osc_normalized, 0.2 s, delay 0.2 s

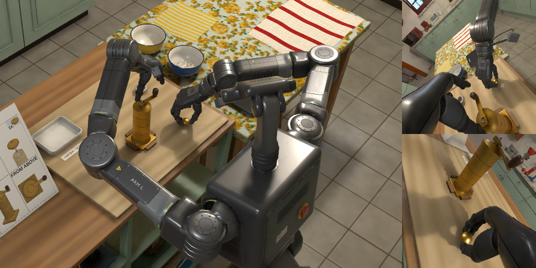R 449 -254 33, 1 0 -100, 76 65 0, 19, tips 15 29 124, 25 63 125, 6 63 125, -10 43 56, -22 41 51. L 509 -133 219, 0 -1 -100, -4 100 -1, 92, tips 15 8 124, 23 -98 127, 6 -102 125, -10 -40 66, -22 -39 60. Base. Camera -418 1008 1571, 37 -58 -72, -78 -61 9

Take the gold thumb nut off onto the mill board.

[-0.005, 0.001, 0.003, 0.000, 0.000, 0.000, 0.91, -0.007, -0.045, 0.011, 0.004, 0.032, 0.007, 0.000, 0.017, 0.004, 0.000, 0.000, 0.000, 0.000, 0.000, 0.000, 0.002, 0.000, -0.062, 0.000, 0.000, 0.000, -0.94, 0.000, 0.000, 0.000, 0.000, 0.000, 0.000, 0.000, 0.000, 0.000, 0.000, 0.000, 0.000, 0.000, 0.000, 0.000, 0.000, 0.000, 0.000]
